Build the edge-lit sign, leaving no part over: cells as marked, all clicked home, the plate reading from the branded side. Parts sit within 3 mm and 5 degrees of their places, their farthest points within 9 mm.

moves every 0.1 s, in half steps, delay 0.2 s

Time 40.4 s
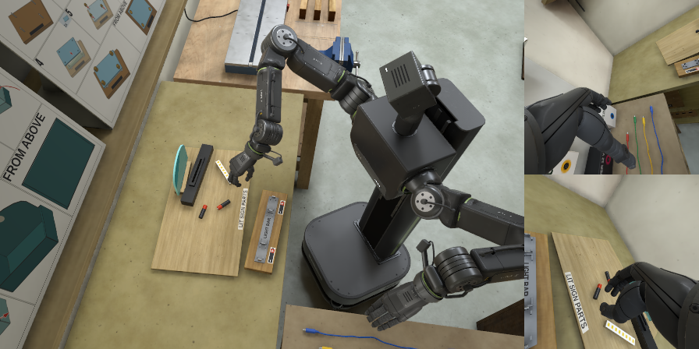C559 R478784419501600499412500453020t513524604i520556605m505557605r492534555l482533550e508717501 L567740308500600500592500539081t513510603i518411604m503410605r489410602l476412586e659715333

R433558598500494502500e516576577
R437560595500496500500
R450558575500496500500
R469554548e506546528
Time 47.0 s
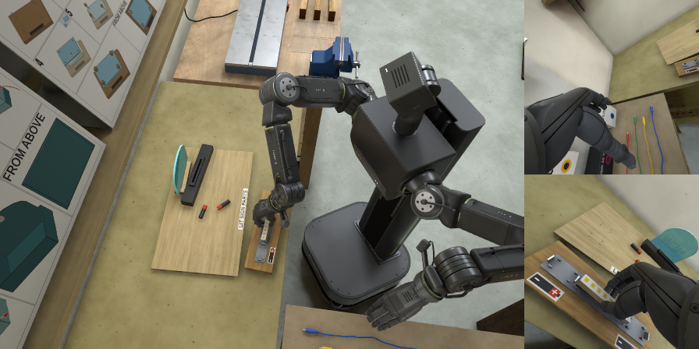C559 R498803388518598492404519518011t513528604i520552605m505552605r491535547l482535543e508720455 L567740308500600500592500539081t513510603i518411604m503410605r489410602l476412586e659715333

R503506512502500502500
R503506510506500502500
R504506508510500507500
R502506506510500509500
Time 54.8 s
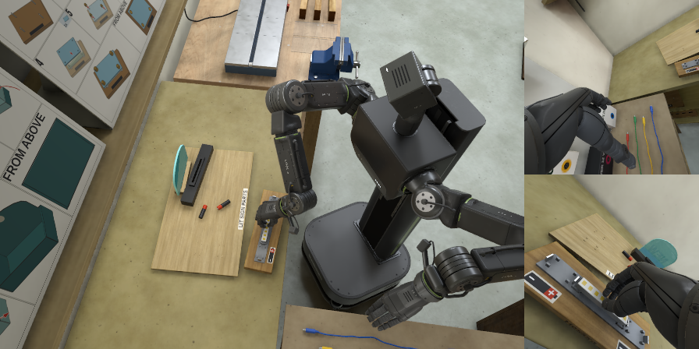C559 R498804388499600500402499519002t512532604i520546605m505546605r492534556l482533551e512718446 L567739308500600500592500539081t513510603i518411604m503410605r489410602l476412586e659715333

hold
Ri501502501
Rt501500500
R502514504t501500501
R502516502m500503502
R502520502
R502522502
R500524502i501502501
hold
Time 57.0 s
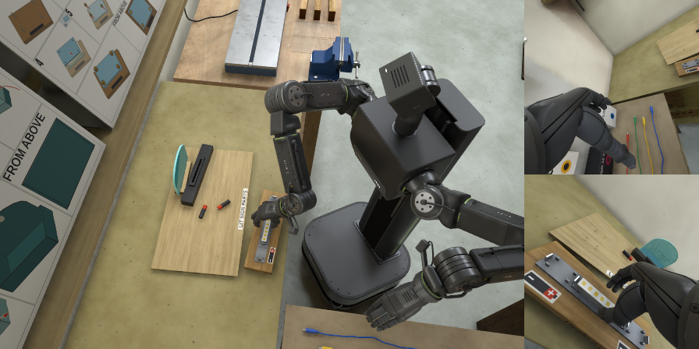C559 R498804388499600500402499519034t513518604i520564605m505565606r492534556l482533551e512719447 L567740307500600500592499539081t513510603i518411604m503410605r489410602l476412586e659715333

R461454514500498500500e498478532
R427458524500496500500t500502500i500497500m500497500e490484545
R398476534500494500500t500503499i500497499m500498499r500500499l501500499e479498551
R382490540500494500500t501512497i499492498m500494498r500500498l501500498
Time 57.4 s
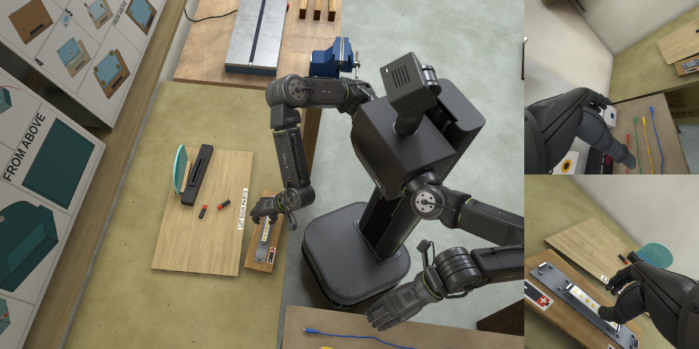C559 R495798389499600500402499519027t513520604i520559605m505560605r492534556l482533551e512716449 L567740307500600500592500539081t513510603i518411604m503410605r489410602l476412586e659715333

R373502543500492500500t500501500i500498500m500499500r500500499l500500499
R371506543t500507498i500496499m500496499r500500499l500500499e459546554
R369510543500492502500t499495502i501503501m500502501r500500501l500500501e461552550
R369512543500494502500m500501501
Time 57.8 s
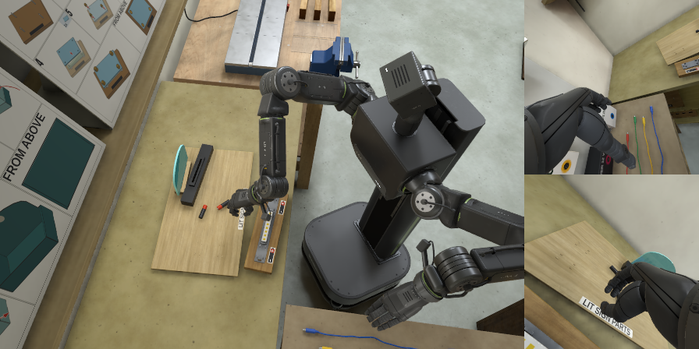C559 R475796395500600500401500515017t513526603i519554605m505556604r492534555l482533549e508717458 L567740308500600500592500539081t513510603i518411604m503410605r489410602l476412586e659715333

R373514543500494502500i500503501e470556534
R384518540500494502500e473560527
R414526531e477556517
R447534521e486544505
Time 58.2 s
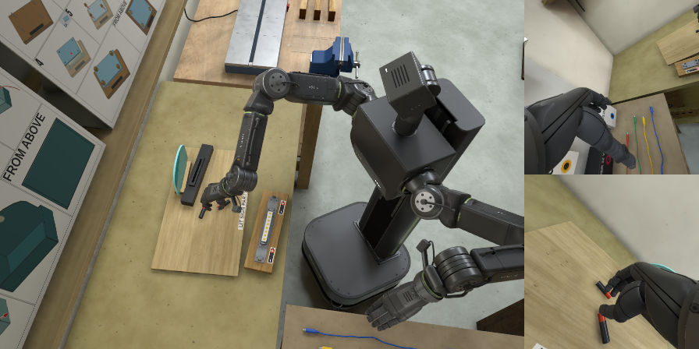C559 R453798402500600500401500511022t512522605i520556605m505556605r492534555l482533550e502726466 L567740307500600500592500539081t513510603i518411604m503410605r489410602l476412586e659716333

R475528511
R492518506
hold
hold
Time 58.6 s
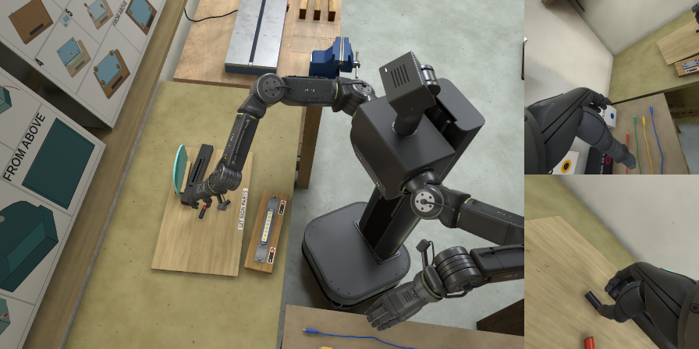C559 R444803405500600501400500510022t512522605i520556605m505556605r492534555l482533550e499733468 L567740308500600500592500539081t513510603i518411604m503410605r489410602l476412586e659716333

hold
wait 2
R502512500498498500500e494518502
R500524500e492530504
R500536500e492536502
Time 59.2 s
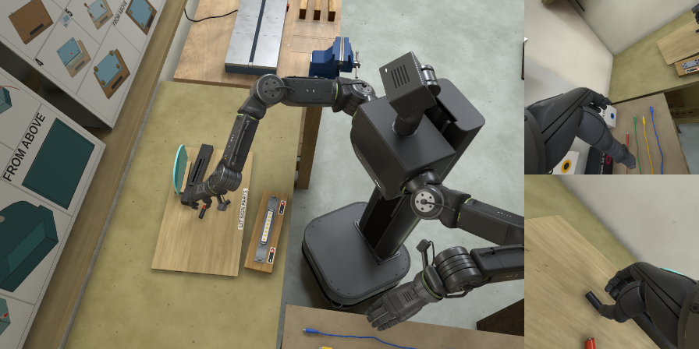C559 R444804405500600501400499510022t512522605i520556605m505556605r492534555l482533550e499734468 L567740307500600500592500539081t513510603i518411604m503410605r489410602l476412586e659716333

R500536502t500504500i500497500m500497500
R500530502t500506500i500495500m500495500
R502520502t500506500i500495500m500494500
R502512502t500506500i500494500m500494500
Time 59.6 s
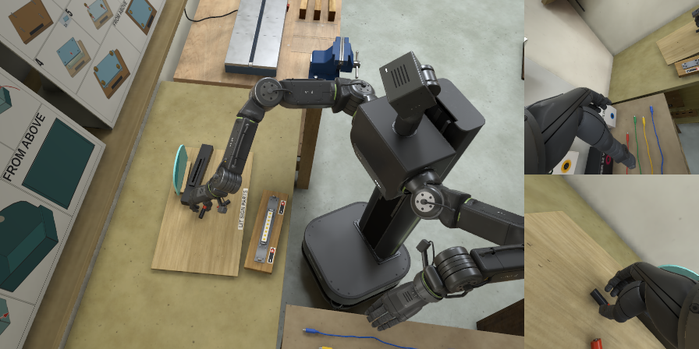C559 R444809405500600500400500509021t512523605i520556605m505556605r492534556l482533550e498739468 L567740308500600500592500539081t513510603i518411604m503410605r489410602l476412586e659716333

Rt500501500i500498500m500494500
Ri500500499m500494500
Rt500506498i499496499m500498499
Rt501512496i499494498m500497497r500500498l500500498
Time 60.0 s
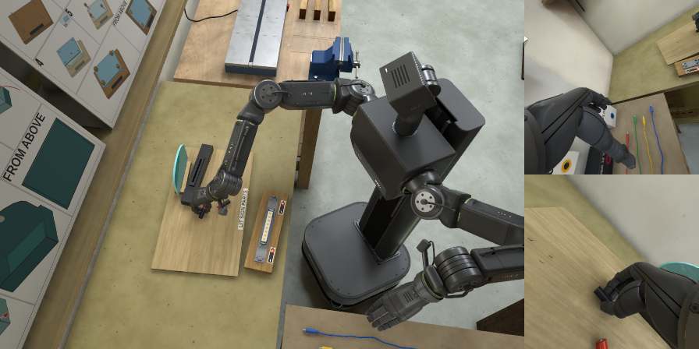C559 R444811405499600500400499509011t513527605i520552606m505550606r492534555l482533550e498740468 L567740307500600500592500539081t513510603i518411604m503410605r489410602l476412586e659716333

Rt501517494i499492498m499495496l501500498
Rm499494497r500500497
Rt501514495l501500498
R504490500r500500498
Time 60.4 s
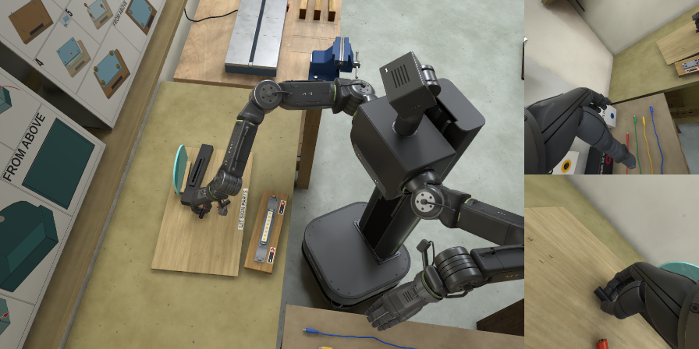C559 R444811405499600500400500509009t513528604i520551606m505549605r492534554l482533549e498740468 L567740307500600500592500539081t513510603i518411604m503410605r489410602l476412586e659716333

R508470496500498498500
R527454483502498498500m500493497r500500498l500500498
R556446461504496498500
R585454441506496498500e516464459
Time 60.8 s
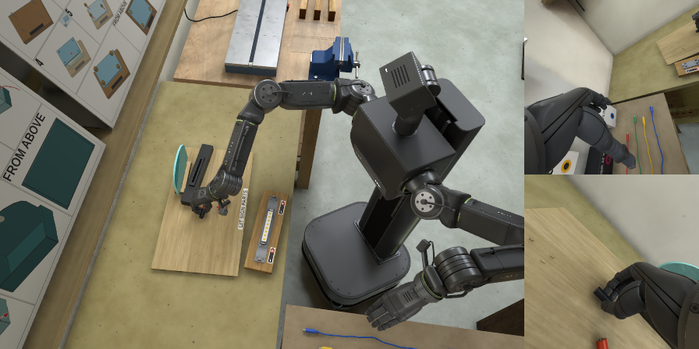C559 R444810404500600500400500509009t512529604i520551606m505549605r492534552l483533547e498739468 L567740307500600500592499539081t513510603i518411604m503410605r489410602l476412586e659716333

R602466425508496498500r500500498l500501498e521468441
R611476420508496498500e526472429
R615484416508494498500e530480422
R617484416508494498500r500501499l500501499e541472412
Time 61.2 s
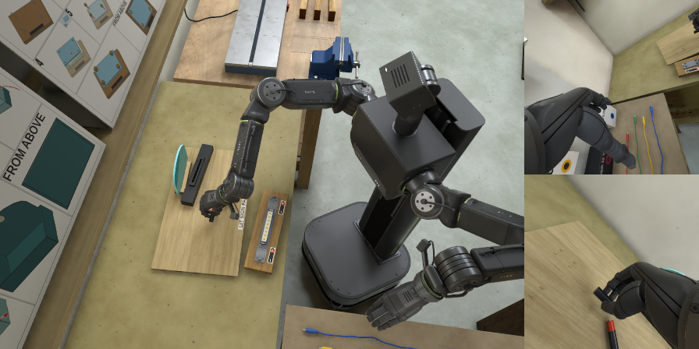C559 R456802396501600503400500507009t512529604i520551606m505549605r492534550l482533545e500734463 L567739308500600500592500540081t513510603i518411604m503410605r489410602l476412586e659715333

R619484416508494496500e549472407
R617486418508494496500e547488410
R613490420508496496500r499501499l500501499e549502413
R596502431508496498500e546510420
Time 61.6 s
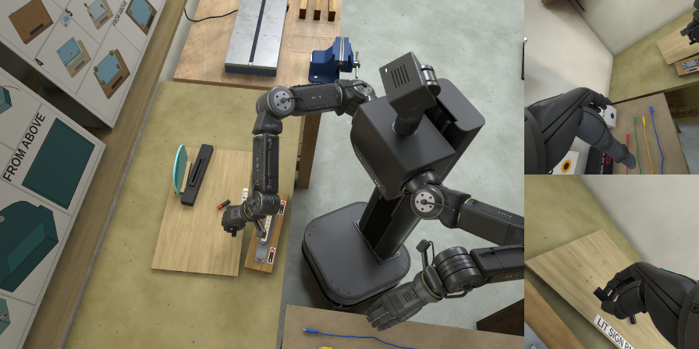C559 R475799381501600508400501504009t512529604i520551606m505549605r492534548l482534543e506729449 L567740307501600500592499539081t513510603i518411604m503410605r489410602l476412586e659715333

R571518452
R542524472
R521520489r500501499
R506510498
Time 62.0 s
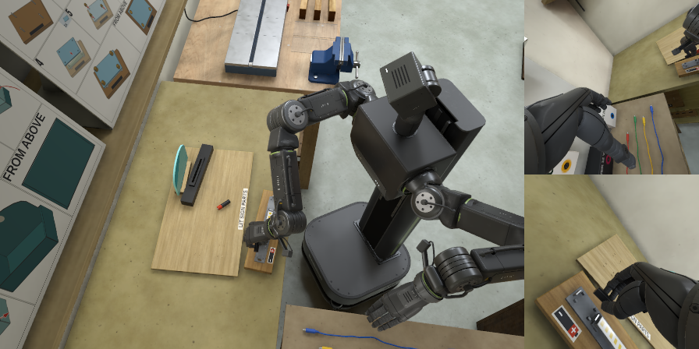C559 R491799369502599513400502501009t512529604i520551606m505549605r491535547l482535543e514729436 L567740307500600500592499539081t513510603i518411604m503410605r489410602l476412586e659715333

hold
hold
hold
R502500504486500501500t503516495i498491497m500492496e485504517
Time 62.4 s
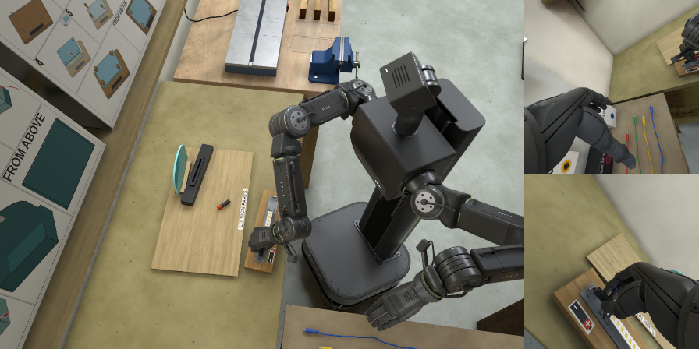C559 R494802367502599513400502501009t512529604i520551606m505549605r491536547l482535542e515731433 L567740308500600500592499539081t513510603i518411604m503410605r489410602l476412586e659715333

R502502504474502503500t503518493i498489496m500490495e472510533
R502506506474502503500t503519493
R502508504m499490495e479522519
R500508500494500502500e488526505
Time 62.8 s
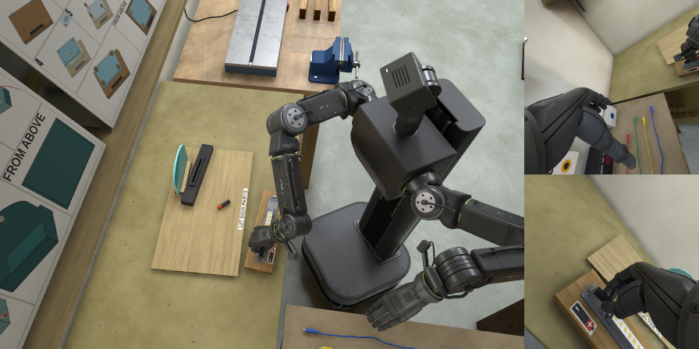C559 R494803367501600504400501501008t512529604i520550605m506549605r491536547l482535542e513732436 L567740307500600500592500539081t513510603i518411604m503410605r489410602l476412586e659715333

R500506496e492526502
R500508498486500501500e483524517
R502508504476500501500e472530533
R502512504484500499500
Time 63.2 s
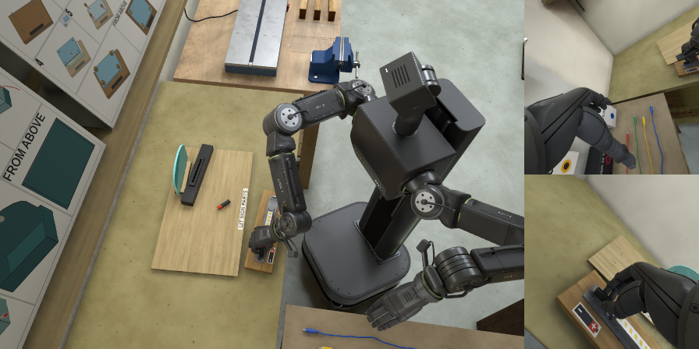C559 R494804367500600500400500502008t512529604i520550605m506549605r491536547l482535542e510735438 L567740307500600500592500539081t513510603i518411604m503410605r489410602l476412586e659715333

R502512502500498500500
R502512500
R502516500
R502516500
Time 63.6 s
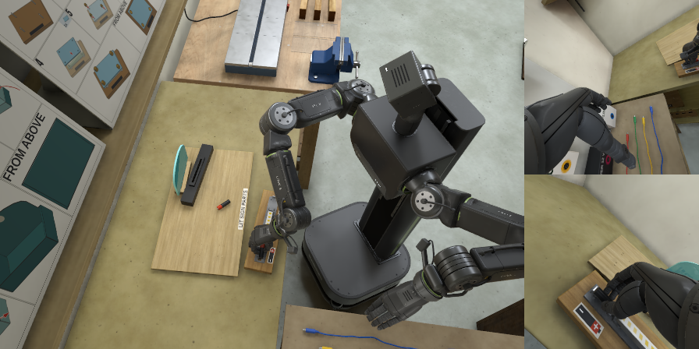C559 R494805367500600493400500501008t512529604i520550605m506549605r491536547l482535542e507739442 L567739308500600500592500539081t513510603i518411604m503410605r489410602l476412586e659715333

R502518502t505520493
hold
hold
hold
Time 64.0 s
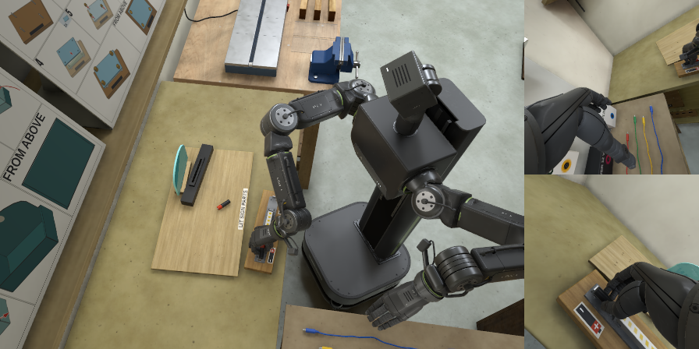C559 R494806367500600494400500501009t512528605i520550605m506548604r491536547l482535542e507739441 L567740308500600500592500539081t513510603i518411604m503410605r489410602l476412586e659715333

hold
Rt502521492m499492497
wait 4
R500516502t504524490i498489496m499490495
Rt505529487i498486495m499487494
R500520502t504530486
R502524502i497486494
R502526502
R502528502502500498500
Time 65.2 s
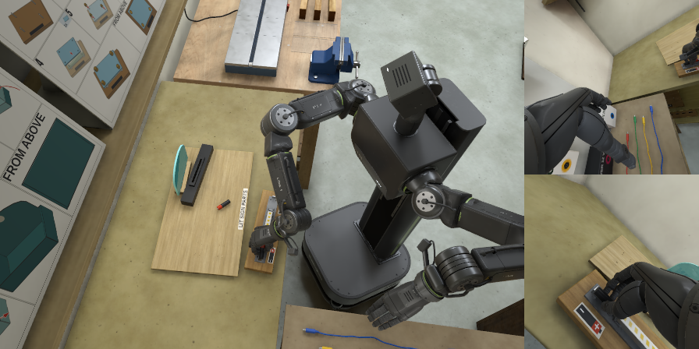C559 R494806367500600494400500501008t512528605i521549605m504548604r491536547l482535542e507739441 L567739308500600500592500539081t513510603i518411604m503410605r489410602l476412586e659715333

R500528502
hold
hold
hold
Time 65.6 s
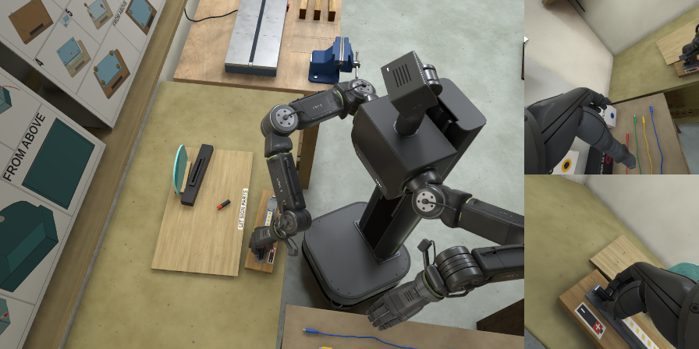C559 R494807367500600494400500501008t512528604i518550605m504548604r491536547l482535542e507740441 L568739308500600500592500539081t513510603i518411604m503410605r489410602l476412586e659715333

hold
hold
R502516502
R502518502
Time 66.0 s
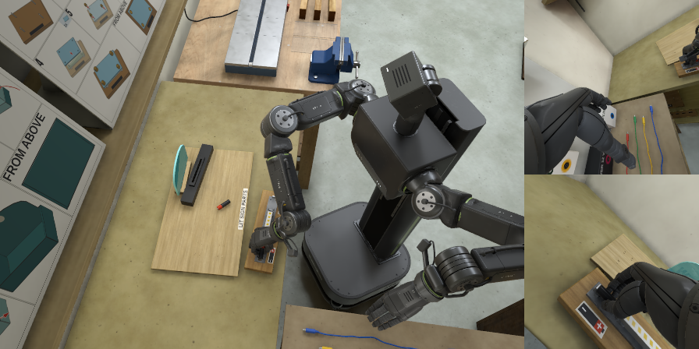C559 R494808367500600494400500501007t512530604i518550605m504548604r491536547l482535542e507741441 L567739308500600500592500539081t513510603i518411604m503410605r489410602l476412586e659715333

R502520502
R502524502
R500526502
R500528502
hold
R500530502
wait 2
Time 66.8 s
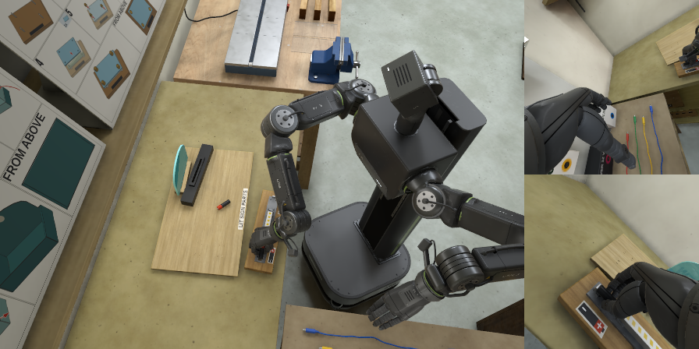C559 R494808367500600494400500501007t513530604i518550605m504548604r491536547l482535542e507741441 L568739308500600500592500539081t513510603i518411604m503410605r489410602l476412586e659715333

Re498524496
R500532502
R500534502
R500536502
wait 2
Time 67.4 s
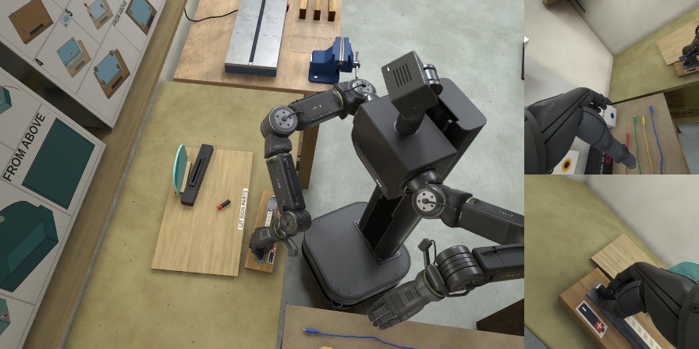C559 R494808367500600494400500501007t513530604i518550605m504548604r491536547l482535542e507742441 L568739308500600500592500539081t513510603i518411604m503410605r489410602l476412586e659715333

hold
R500520502t502515495i500492498m500493498
R500504502t500501500i500499500m500499500e504490496
R500500502t500499500i500501500m500501500
R500498502t500498500i500502500m500502500
R502496502i500503500m500502500
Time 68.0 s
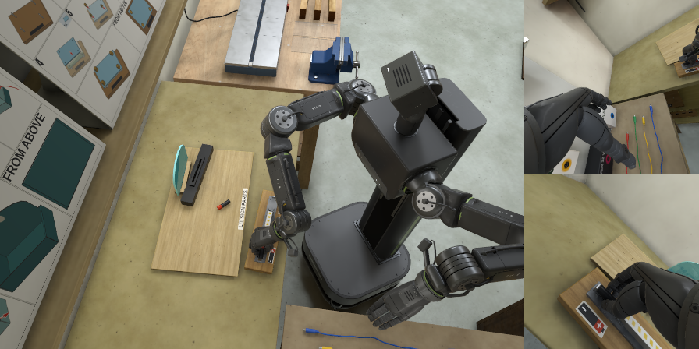C559 R494808367500600494400500501007t513529604i518550605m504549604r491536547l482535542e507742441 L568740308500600500592500539081t513510603i518411604m503410605r489410602l476412586e659716333

R504494504t500498500i500503500m500503500
R504488504504500500500t500498500i499503500m500503500e506486494
R504482504506500500500i500501500e513474489
R502478502508500500500t500498500r500500501l500500501e515474485
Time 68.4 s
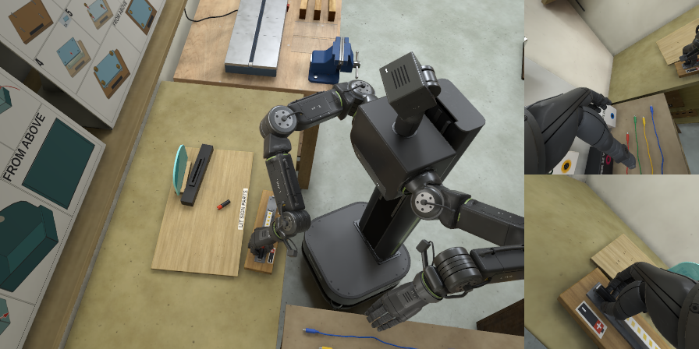C559 R494807367501600495400501501013t513527604i518553605m504551605r491536547l482535542e507740441 L567740307500600500592499539081t513510603i518411604m503410605r489410602l476412586e659715333

R502480502508500500500i501500500m501501500r500497503l500498504e515476487
R502486502i501500500r500498505
Ri501500500r500499503l501498505
Ri501500500m500501501r500500502
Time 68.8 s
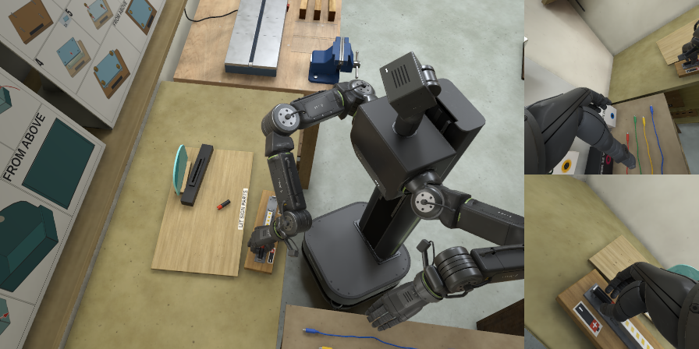C559 R494804367500600499400500501017t512524604i518554605m504553605r491535548l482535544e509736439 L567739307500600500592500540081t513510603i518411604m503410605r489410602l476412586e659715333

Rt500502500i501498500m500499501r500500505l501500504
Rt500505500i501496500m500496500r500500504l500500502
Ri500496500m500495500
Rt500504500i500495500m500495500
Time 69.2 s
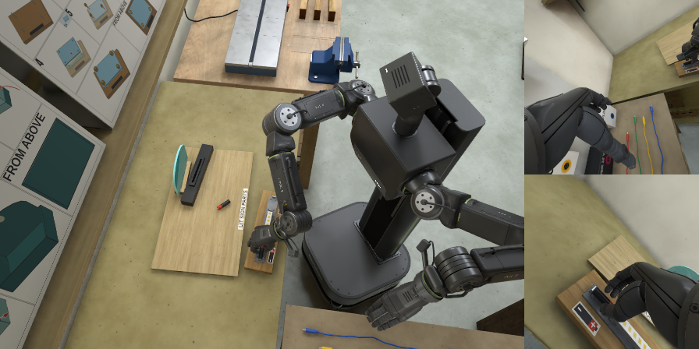C559 R494804367500600500400500501017t512524604i519554605m505554605r492534553l482533549e510735439 L567740307500600500592499539081t513510603i518411604m503410605r489410602l476412586e659715333

Rt500501500i500499500m501500500
Rt501507498i500496499m500497498
Rt501509497i499495498m500496498r500500498l501500498
Rt501507498i499496499
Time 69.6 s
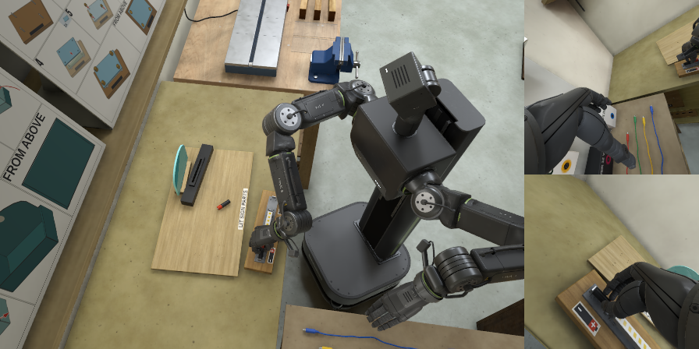C559 R494804367500600500400500501008t512529604i520549605m505549605r492534555l482533550e510735439 L567740307500600500592500539081t513510603i518411604m503410605r489410602l476412586e659715333

Rt500503499i499498499m500498500r500500498
Rm500499500
Rr500501499l500501499
hold
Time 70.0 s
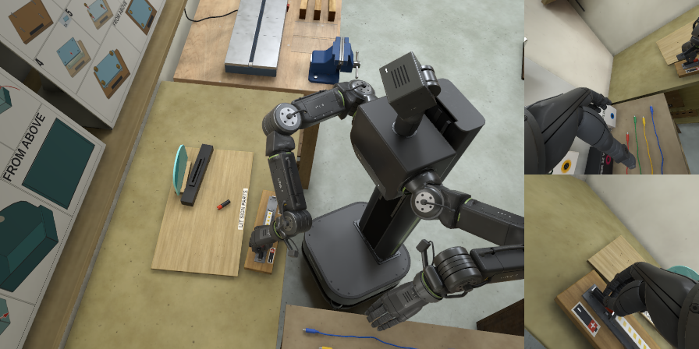C559 R494804367500600500400500501000t513537602i519547604m505547604r492534553l482533548e510735439 L567740307500600500592500539081t513510603i518411604m503410605r489410602l476412586e659715333

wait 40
R502504502
R502508504
R502512504
R502516504
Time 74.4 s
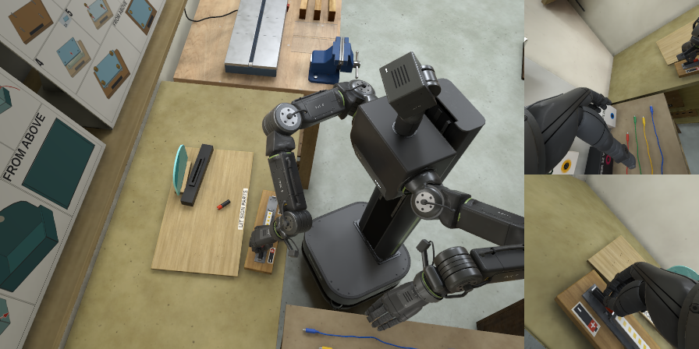C559 R494804367500600500400500501000t513537602i519547604m505547604r492534552l482534547e510735439 L567740308500600500592500539081t513510603i518411604m503410605r489410602l476412586e659715333

R502520502
R502522502
hold
R500522502
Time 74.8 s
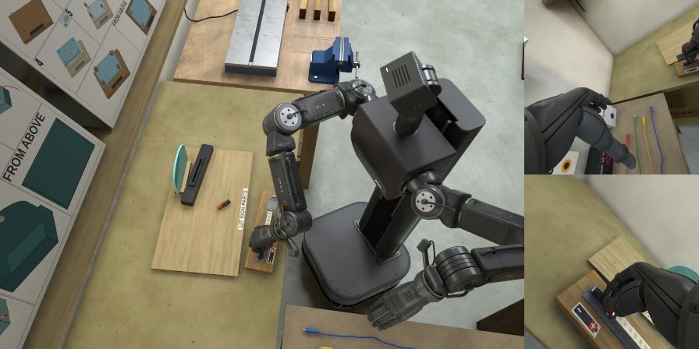C559 R494804367500600500400500501000t513537602i519547604m505547604r492534552l482534547e509736439 L567739308500600500592500539081t513510603i518411604m503410605r489410602l476412586e659715333

hold
hold
Rt500500501
hold
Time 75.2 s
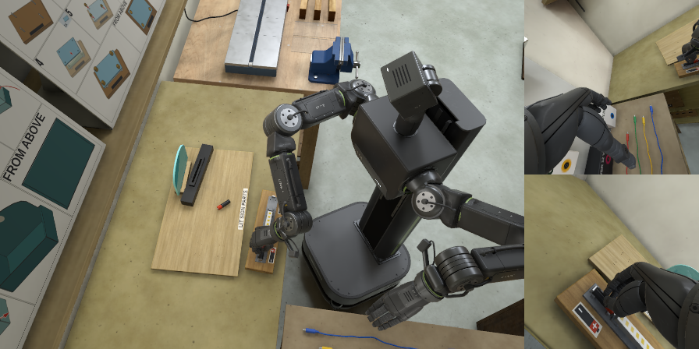C559 R494805367500600500400500501000t513537602i519548604m505547604r492534552l482534547e509737439 L567740308500600500592500539081t513510603i518411604m503410605r489410602l476412586e659715333

hold
hold
hold
hold
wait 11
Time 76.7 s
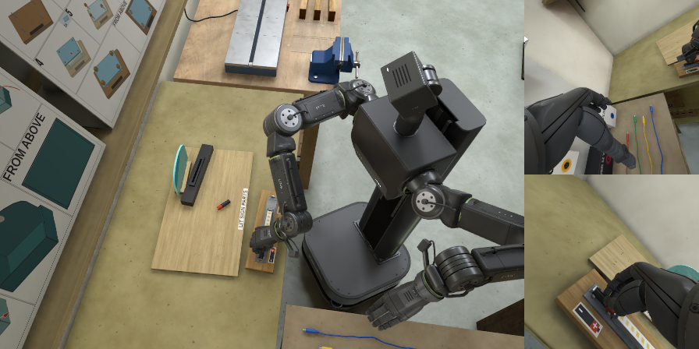C559 R494805367500600500400500501000t513537602i519548604m505547604r492534552l482534547e509737439 L567739308500600500592500539081t513510603i518411604m503410605r489410602l476412586e659715333

hold
hold
hold
hold
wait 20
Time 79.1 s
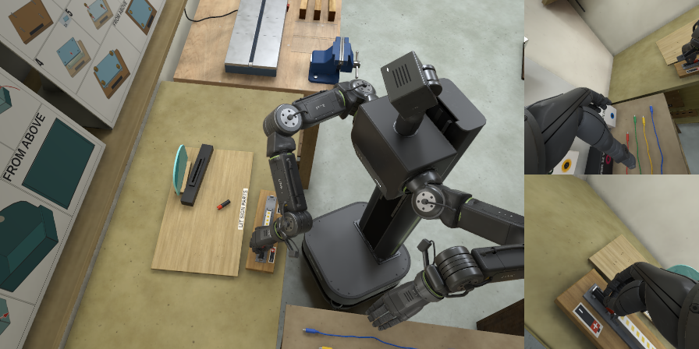C559 R494805367500600500400500501000t513537602i519547604m505547604r492534552l482534547e509737439 L567739308500600500592500539081t513510603i518411604m503410605r489410602l476412586e659715333

hold
hold
hold
hold
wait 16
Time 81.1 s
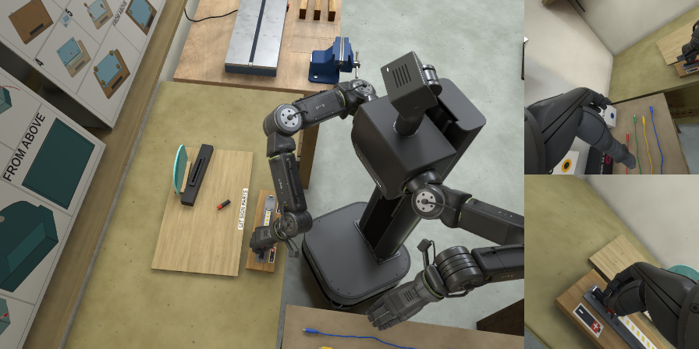C559 R494805367500600500400500501000t513537602i519547604m505547604r492534552l482534547e509737439 L567739308500600500592500539081t513510603i518411604m503410605r489410602l476412586e659715333

hold
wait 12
R498508502t501499500m500499500
R498504502t500494501i501503501m500503501r500500501l500499501
R498500502t500488502i501508501m500509501r500500502l500499502
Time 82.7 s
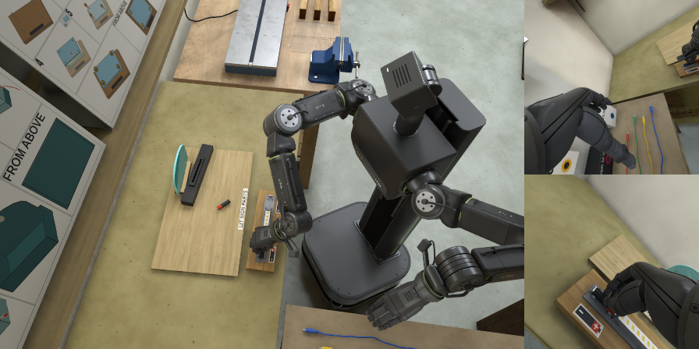C559 R494805367500600500400500501000t513536602i519547604m505547604r492534552l482534547e509737439 L567739308500600500592500539081t513510603i518411604m503410605r489410602l476412586e659715333

R500498504t500485502i501511501m500511501r500499503l500499502
R502494504t500486502m500508501r500500502
R502488504t500492500r500500501l500500501
R500470506500498502500t500498500
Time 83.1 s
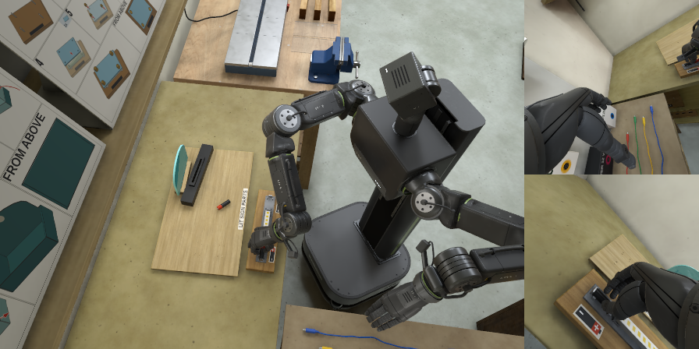C559 R494805367501600500400501501010t512530603i520552605m505552605r492534554l482533549e509737439 L567740307500600500592499539081t513510603i518411604m503410605r489410602l476412586e659715333

R495454510500490502500e501464516
R482450527500464500500e491442550
R467458546500436500500e471448593
R454474566500412500500
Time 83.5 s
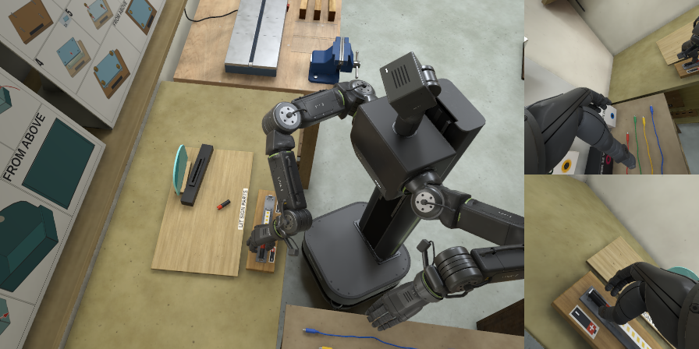C559 R494801367500600500400500499025t512520604i520558605m505558605r492534555l482533550e509734440 L567739307500600500592500540081t513510603i518411604m503410605r489410602l476412586e659715333

R450488573500400500500
R448498577500394500500
R448504575500394500500
R448506575500394498500
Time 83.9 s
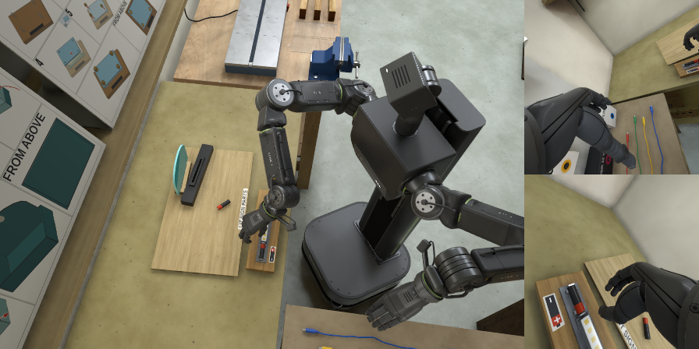C559 R487796376500600500410500457025t512521604i520558605m505558605r492534555l482533550e503728458 L567739308500600500592500539081t513510603i518411604m503410605r489410602l476412586e659715333

R446506575498394500500
R444504575498394500500
R442504575498394500500
R444504575498392500500
